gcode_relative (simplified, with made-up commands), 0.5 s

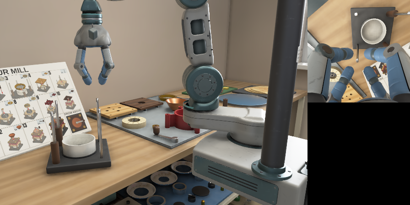R 444 300 250, 0 0 -100, 98 20 0, 36, tips 0 -28 158, 28 0 157, 0 28 158, -27 0 157. Base. Camera -274 786 397, 67 -70 -26, -72 -69 0

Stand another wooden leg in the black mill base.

G91 G1 X7.0 Y-116.6 Z-16.5 A0.3 B0.0 C-7.3 S36.8
